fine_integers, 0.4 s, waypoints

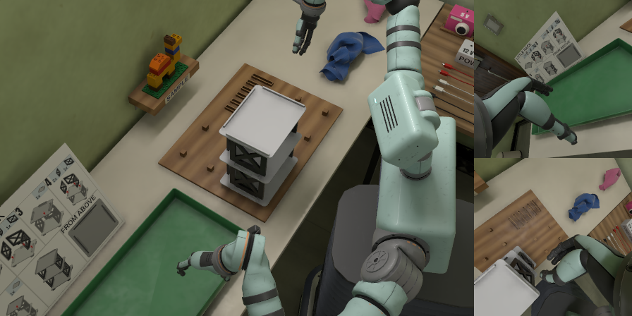R 382 -344 362, 19 67 -72, -24 -68 -69, 22, tips 13 22 105, 18 56 105, 4 57 105. L 483 284 245, 0 0 -100, -100 0 0, 81, tips 13 10 103, 18 -89 104, 3 -90 105. Base. Camera 308 810 1478, 11 -57 -82, -98 -21 1
38225,-34423,36241,-23454,3782,-1173,2152,1304,2228,10453,1797,5607,10481,393,5674,10519,48272,28432,24482,22207,-22190,-33,8060,1273,1032,10332,1780,-8904,10426,346,-8954,10525,0,0,0

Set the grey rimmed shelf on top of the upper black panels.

done
